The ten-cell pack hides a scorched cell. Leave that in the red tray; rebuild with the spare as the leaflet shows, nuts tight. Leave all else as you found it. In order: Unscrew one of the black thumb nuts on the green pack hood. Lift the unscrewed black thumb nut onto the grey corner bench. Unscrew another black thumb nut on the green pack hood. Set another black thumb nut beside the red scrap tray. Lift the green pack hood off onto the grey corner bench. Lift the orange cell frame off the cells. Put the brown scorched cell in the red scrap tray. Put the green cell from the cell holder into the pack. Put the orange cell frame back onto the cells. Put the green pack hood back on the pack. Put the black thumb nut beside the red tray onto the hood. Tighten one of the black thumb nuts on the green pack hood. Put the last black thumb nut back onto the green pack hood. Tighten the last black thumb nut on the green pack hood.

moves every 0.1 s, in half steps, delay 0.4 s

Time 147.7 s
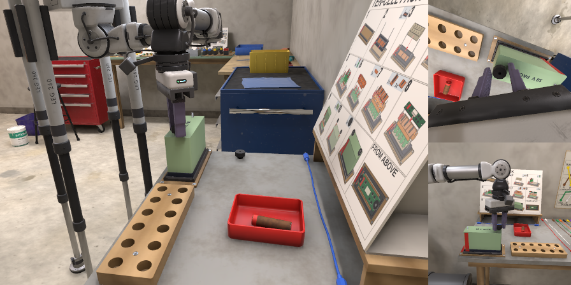C522 R479557399500600501451500587033e494506488

R500500500500384500500e498492499
R500500500500384500500
R500500500500384500500
R500500500500384500500
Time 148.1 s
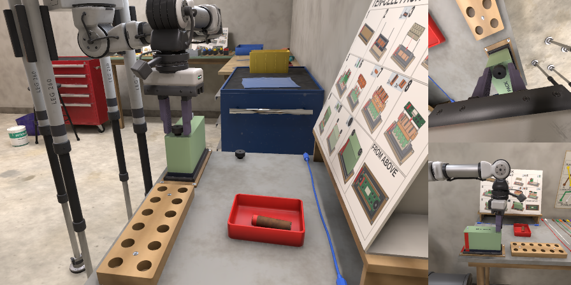C522 R479557399500600500402500519033e494504489

R500500500500384500500
R500500500500384500500e499492502
R500500500500384500500
R500500500500384500500
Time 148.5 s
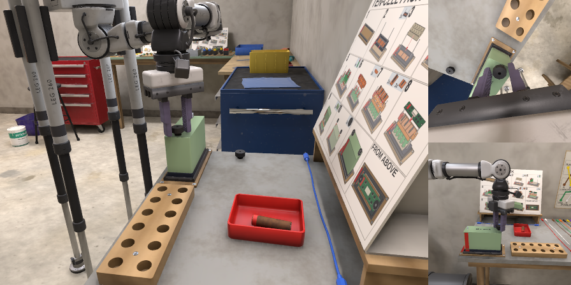C522 R480557399500600500422500437033e493501489

R500498500500386500500
R500500500500386500500
R500500500500392500500
R500500500500432500500
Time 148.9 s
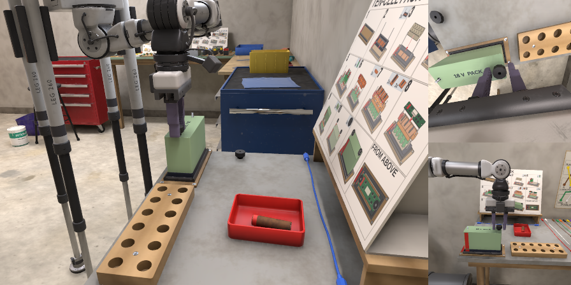C522 R480557399500600500498500400033e493499489

R500500500500476500500
hold
hold
R500500500500500500488
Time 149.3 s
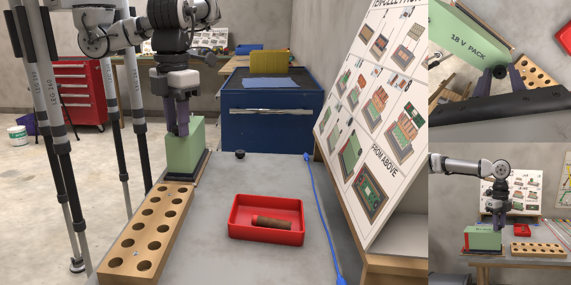C522 R480557399500600500573500432033e492494489

hold
hold
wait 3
R500500500500508500500
R500500500500548500500
